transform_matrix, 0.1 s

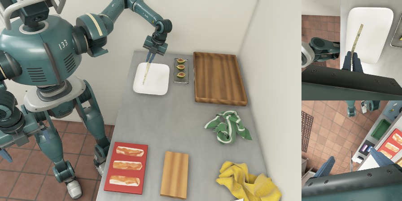R 369 -194 243, 0 0 -100, 0 100 0, 110. L 125 466 164, -23 -20 -95, 73 61 -31, 6. Base. Camera 914 -132 902, -54 42 -73, 59 80 3
right matrix: -1.000 0.000 0.000 0.369 0.000 1.000 0.000 -0.194 0.000 0.000 -1.000 0.243; gripper: 0.110
left matrix: -0.645 0.729 -0.230 0.125 0.764 0.613 -0.202 0.466 -0.006 -0.306 -0.952 0.164; gripper: 0.006
base: 0.000 0.000 0.000

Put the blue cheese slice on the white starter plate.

left matrix: -0.722 0.660 -0.208 0.108 0.692 0.686 -0.224 0.475 -0.005 -0.306 -0.952 0.164; gripper: 0.008
